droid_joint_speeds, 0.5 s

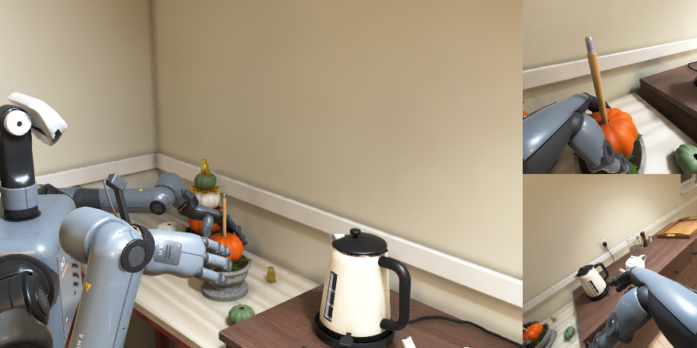R joints 18 52 43 132 -85 98 -104, 360 -201 403, 12 84 -53, 97 -20 -10, 96, tips 17 -13 122, 29 106 123, 6 107 125, -18 107 121. L joints -41 67 34 133 62 -50 63, 459 427 136, 25 -43 -87, -86 -51 0, 90, tips 19 0 124, 29 -108 122, 6 -106 122, -17 -100 121. Torso joints 525. Base. Camera 355 -1151 833, 12 95 -29, 99 -12 1

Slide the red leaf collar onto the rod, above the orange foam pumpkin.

[0.00, 0.00, 0.00, 0.00, 0.00, 0.00, 0.00, 0.00, 0.000, 0.000, 0.000, 0.000, 0.000, 0.000, 0.000, 0.000, 0.000, 0.000, 0.000, 0.000, 0.00, 0.00, 0.00, 0.00, 0.00, 0.00, 0.00, 0.00, -0.005, 0.043, -0.013, 0.003, -0.030, -0.020, 0.000, -0.019, -0.006, -0.003, -0.028, -0.010, 0.000, 0.000, 0.000, 0.000]
